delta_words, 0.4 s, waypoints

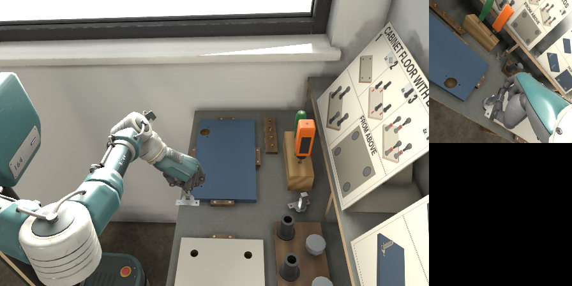R -116 715 565, -1 100 -10, 100 0 -5, 5, tips 18 32 107, 19 60 109, 6 45 63, -10 42 56, -22 41 51. Base. Camera 851, -4 70 71, 100 6 0

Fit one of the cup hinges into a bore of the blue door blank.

R up 13 tipaway 0 close 5t500506497i501491495m500500500r500500500l500500500
